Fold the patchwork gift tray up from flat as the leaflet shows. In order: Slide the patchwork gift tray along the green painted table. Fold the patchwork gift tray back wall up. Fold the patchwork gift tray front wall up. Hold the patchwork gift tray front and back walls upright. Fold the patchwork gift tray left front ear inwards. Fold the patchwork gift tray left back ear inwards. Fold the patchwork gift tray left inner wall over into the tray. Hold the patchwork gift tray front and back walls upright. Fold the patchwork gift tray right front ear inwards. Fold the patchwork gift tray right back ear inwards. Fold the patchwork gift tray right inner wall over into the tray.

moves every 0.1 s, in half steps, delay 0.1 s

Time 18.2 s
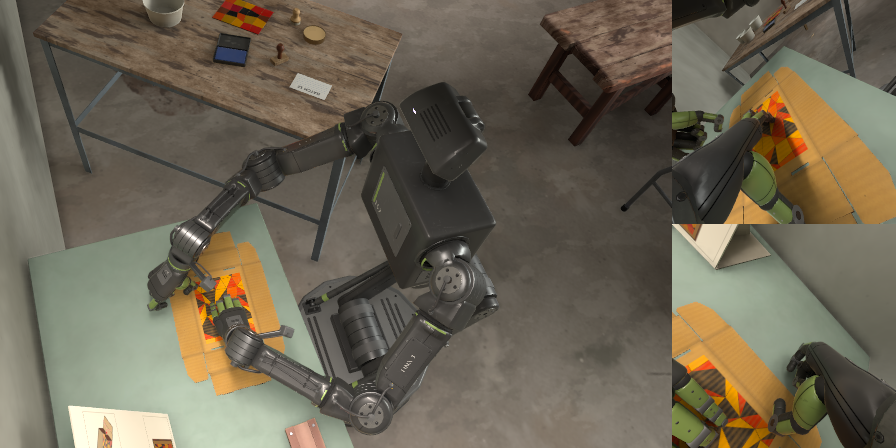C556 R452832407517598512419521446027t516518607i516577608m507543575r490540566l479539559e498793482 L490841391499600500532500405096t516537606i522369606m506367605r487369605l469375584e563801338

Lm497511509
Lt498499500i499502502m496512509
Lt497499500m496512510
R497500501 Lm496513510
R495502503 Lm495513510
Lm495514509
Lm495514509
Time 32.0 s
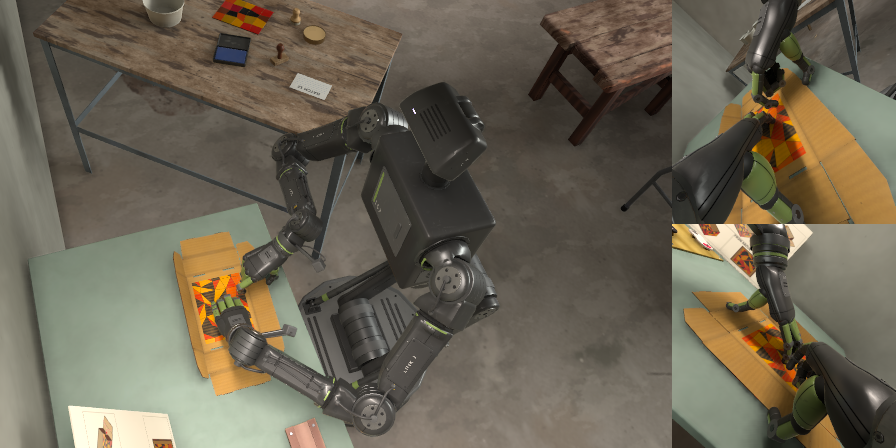C556 R498836420481597487419477445040t516507614i515582613m506543574r490540566l479539559e516814515 L491841392497600501534502406096t515536606i521370607m503369608r487369605l469375584e565802338

R479474495t496510497 Lt501500500
R475474494499502502500t496510496 Lm507521510
R480478495500506500500t501499500 Lt500501499
R479478495500508500500t502495501
R471482492500510500500e484490480 Lm502519510
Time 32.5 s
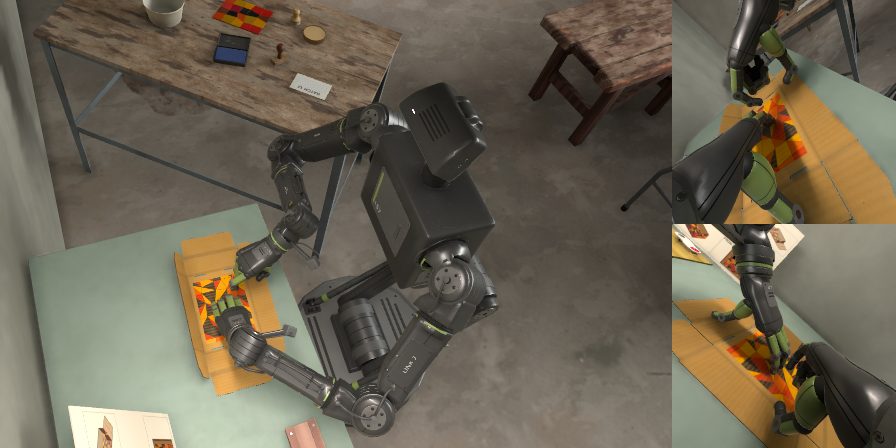C556 R493830419480597487418476448032t513515611i515582613m506543574r490540566l479539559e513812512 L491841392497600502533502406096t516537605i521370607m508371608r487369605l469375584e565802338

R461486491500514500500 Lt499500500
R457492490500514500500t501499500 Lm501519510
R459498490500514500500
R461506491500514500500 Lt498500500m500518510
R467508493500512500500
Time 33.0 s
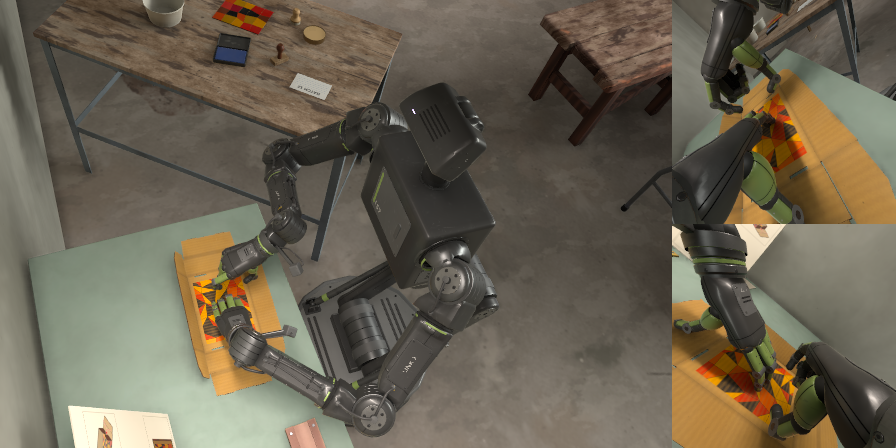C556 R483828417479597490412477458036t515511612i515582613m506543574r490540566l479539559e510811506 L491841392497600502533503406096t516537605i521370607m507370608r487369605l469375584e565802338

R480506497 Lm500518510
Lm499518510
L510532495482502490500
Lm499518510
R500500500500502500500 Lm499518510
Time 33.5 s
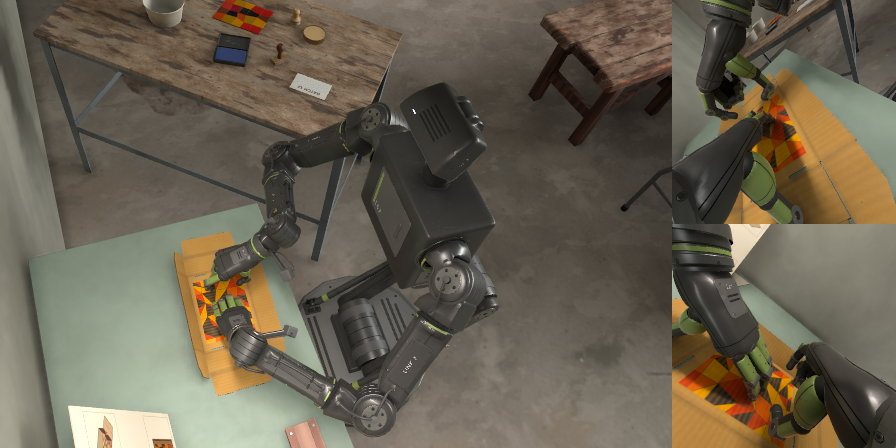C556 R480829416478597491411477462036t515511612i515582613m506543574r490540566l479539559e510811504 L491841392497600501533502406096t515537605i521370607m506370608r487369605l469375584e565802338

Lm499518510
hold
Lm499517510
Lm498517510
Lt499500500
hold
Lt499501499
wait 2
R533500509500486500500 Lm498517509
R568502517500474500500e509502541
